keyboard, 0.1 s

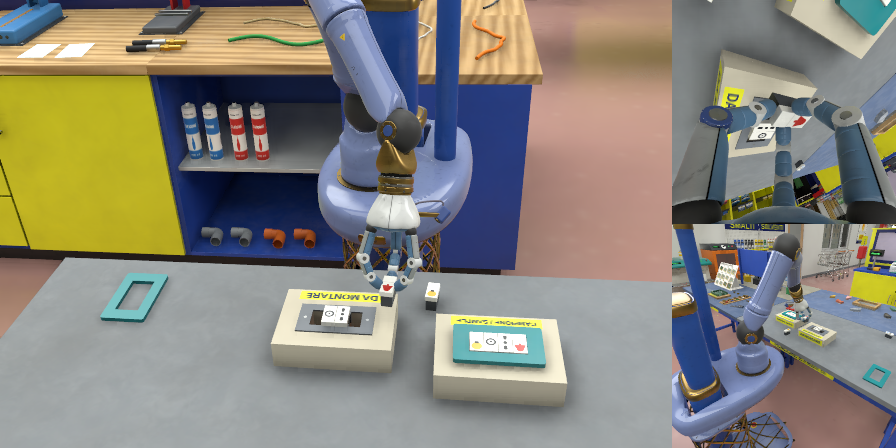R 50 731 976, -10 90 -42, -21 -44 -87, 20, tips 0 -18 145, 16 8 145, -17 9 145. Base. Camera 847, -3 53 85, 100 6 0

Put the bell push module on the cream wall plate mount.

> a15 f3 s2 q1 x15
